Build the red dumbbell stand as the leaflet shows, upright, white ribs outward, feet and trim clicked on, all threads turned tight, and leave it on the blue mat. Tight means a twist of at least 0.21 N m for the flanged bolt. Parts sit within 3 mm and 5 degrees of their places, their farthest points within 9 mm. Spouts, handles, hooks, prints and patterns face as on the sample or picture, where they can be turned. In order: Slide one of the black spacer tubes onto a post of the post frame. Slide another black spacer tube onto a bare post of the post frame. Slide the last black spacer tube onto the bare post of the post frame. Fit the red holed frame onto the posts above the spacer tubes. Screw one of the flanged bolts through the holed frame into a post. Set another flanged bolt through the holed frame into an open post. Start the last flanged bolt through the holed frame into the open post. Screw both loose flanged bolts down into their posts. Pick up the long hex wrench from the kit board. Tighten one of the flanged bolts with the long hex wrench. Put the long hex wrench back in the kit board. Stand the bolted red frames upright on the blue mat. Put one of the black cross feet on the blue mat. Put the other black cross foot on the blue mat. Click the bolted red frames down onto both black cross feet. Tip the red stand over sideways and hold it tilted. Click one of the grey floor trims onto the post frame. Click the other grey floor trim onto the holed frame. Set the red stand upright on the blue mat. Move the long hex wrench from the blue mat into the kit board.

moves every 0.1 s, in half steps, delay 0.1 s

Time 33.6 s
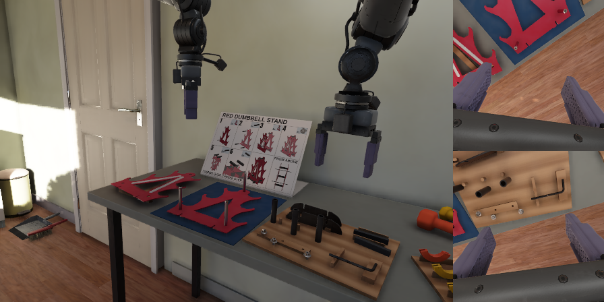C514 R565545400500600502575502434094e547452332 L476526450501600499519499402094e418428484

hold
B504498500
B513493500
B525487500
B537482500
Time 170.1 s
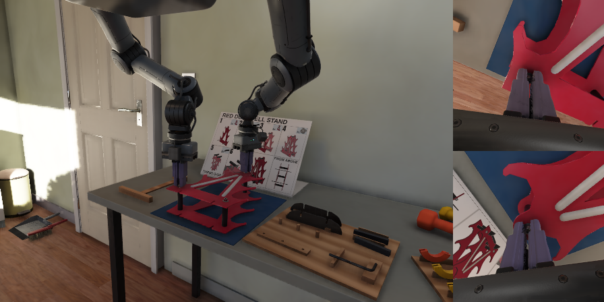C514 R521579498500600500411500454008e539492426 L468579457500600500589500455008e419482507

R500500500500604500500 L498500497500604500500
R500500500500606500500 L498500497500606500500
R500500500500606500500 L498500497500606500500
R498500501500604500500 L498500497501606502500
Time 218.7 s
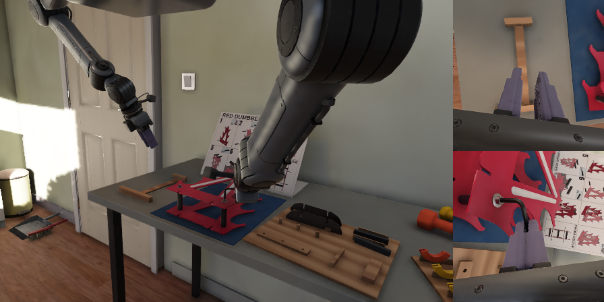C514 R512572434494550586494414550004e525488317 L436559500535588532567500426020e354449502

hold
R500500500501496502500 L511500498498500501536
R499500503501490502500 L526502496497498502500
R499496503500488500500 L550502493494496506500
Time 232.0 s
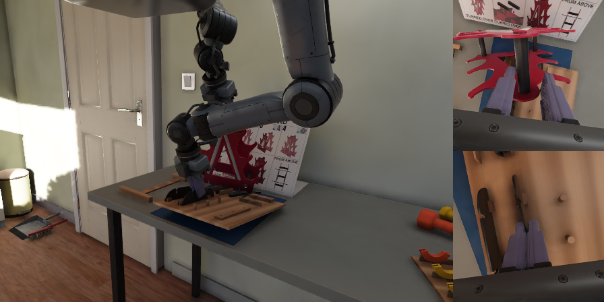C514 R480587457519595526582499442002e541506398 L501531479526585546585502448033e472424501

R501524502502492499500
hold
R499500505
L503498505
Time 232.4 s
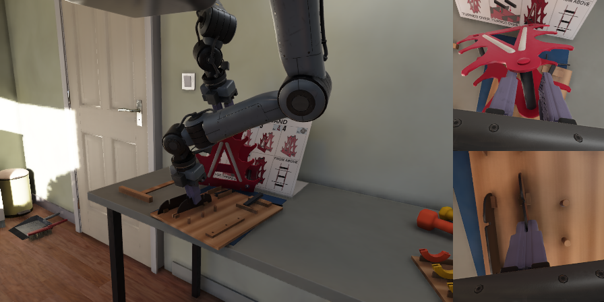C514 R480592457520594528583499444002e541505400 L502531477528585545585500447024e472425501

hold
hold
hold
R500496500 L499506505501500502500
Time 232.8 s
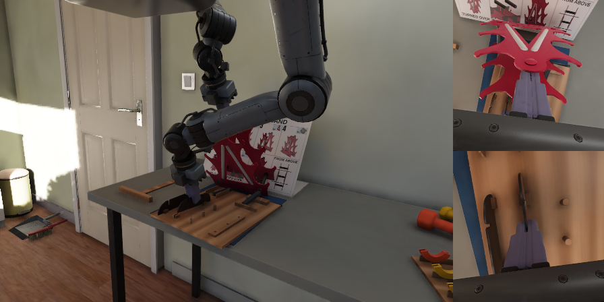C514 R480592458519594528584499446002e541505400 L502531478528585544585500447000e471424502

hold
hold
hold
hold
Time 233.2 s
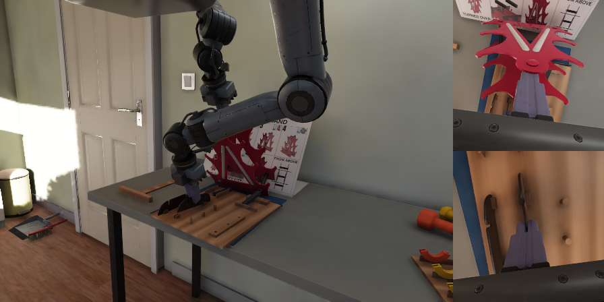C514 R480591457519594527584499446002e541505400 L502532478527585544585501447000e471425502

L501500502500498500521
hold
hold
hold
hold
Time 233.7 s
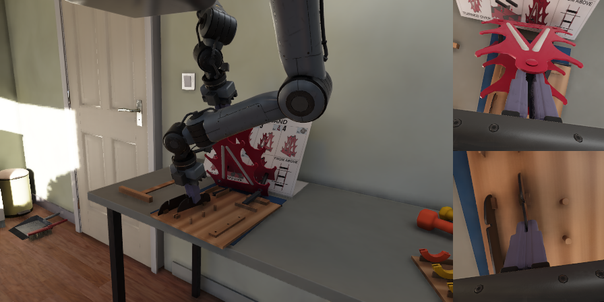C514 R480591457519594527584499446002e541505400 L502532478527585544585500447021e471425502

hold
R499498498
R495498496502502499500
R490500492502504499500 L501498502
R487500487500506500500 L501498502502498499500
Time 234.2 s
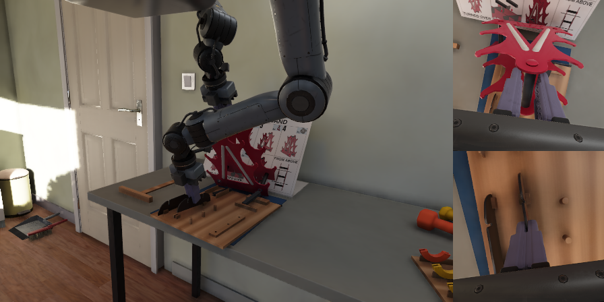C514 R479591457520594528583499444002e540505400 L502532478527585544585500447021e471425502

R487500487501506502500 L503498501501496497500
R490504492501504502500 L503500498501492497500e514494485
R495510496500502500500 L504500500503492498500e524490474
R499512498 L505500501503494498500e522488475
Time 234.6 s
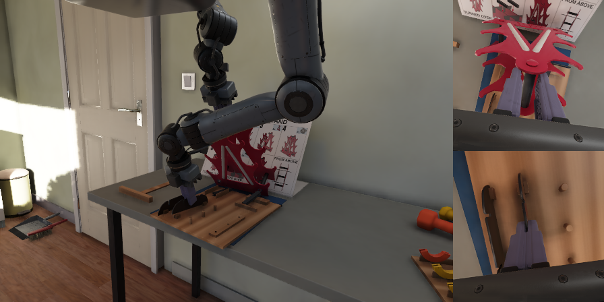C514 R477592454521594528581499441002e539506401 L502532478526585546587500451021e474424499

R499514498 L504502502503496498500e515492482
R499514498 L504506507505498497500e516500481
R499516498 L505510509509500495500e516512481
L503512510510500497500
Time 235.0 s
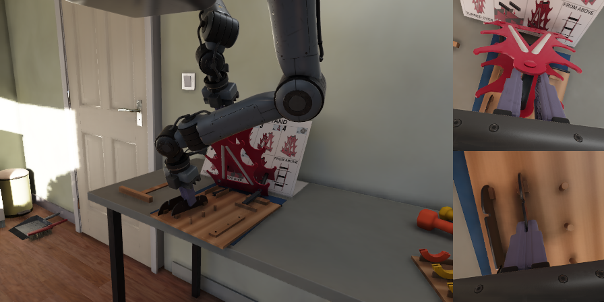C514 R477592454522593529581499441002e539506401 L503533479527582550588499453021e478424494

L502512511510500497500
L502510511509500495500
L502508508507500496500
L503506505505500497500
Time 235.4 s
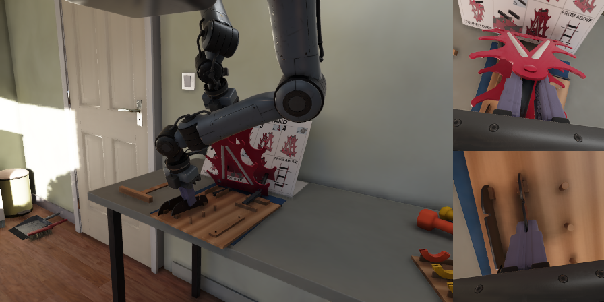C514 R477592454522593528581499441002e539506401 L504536481530578555588499453021e480428491

L500502504503500498500
L499500503
hold
hold
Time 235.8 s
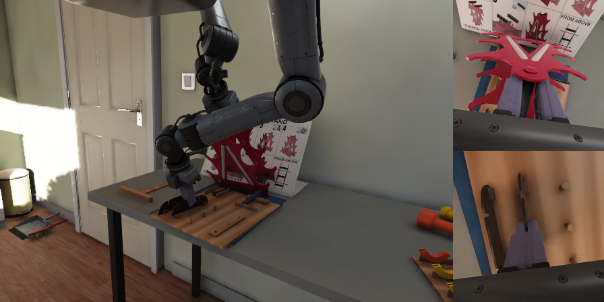C514 R477592454522593528581499441002e539506401 L505536481530577556588499453021e481429490

L498498501
R500514500498500504536 L498498501500500500479
R500508500
R497494499 L497500502
R493474492
R496460489 L499498503
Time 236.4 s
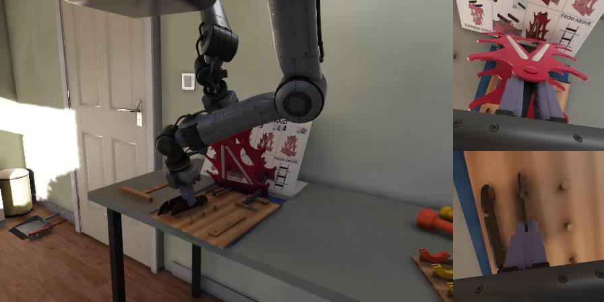C514 R476591454521594528581499441003e539506399 L504536481530577556588499453015e481429490

R505464485500500500500
R527478483502500499500 L499498503502498499500
R553494480503498498500
R577506477503500498500
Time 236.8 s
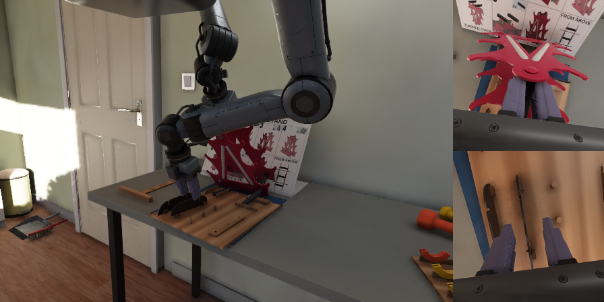C514 R480584450521594528581500441038e547504396 L504536481531577556588500453015e481429490

R594508474505500497500
R599508471505500497500
R597508472505500497500
R582512477503500498500
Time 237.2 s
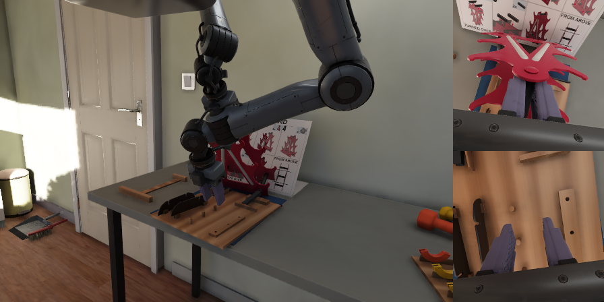C514 R500586444523592532581500441038e565494395 L504536481530577556588500453015e481429490

R560522483
R533532489501500497500
R512540497e491506508
R501538502
